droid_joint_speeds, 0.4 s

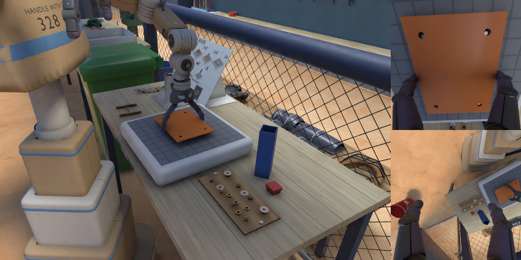R joints -17 146 41 103 -84 53 47, 322 -347 529, 0 0 -100, 0 100 0, 126, tips 0 -74 146, 0 74 147. L joints 75 1 -109 57 -67 -3 1, 414 119 89, -1 2 -100, 84 54 0, 126, tips 0 82 141, 0 -80 142. Torso joints 629. Base. Camera 502 -813 599, -4 87 -50, 100 4 -1

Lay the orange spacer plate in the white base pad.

[0.00, 0.00, 0.00, 0.00, 0.00, 0.00, 0.00, 0.00, 0.000, 0.000, 0.000, 0.000, 0.000, 0.000, -0.06, -0.04, -0.04, -0.11, 0.05, 0.01, -0.05, 0.00, 0.000, 0.000, 0.000, 0.000, 0.000, 0.000, 0.000, 0.000, 0.000, 0.000]
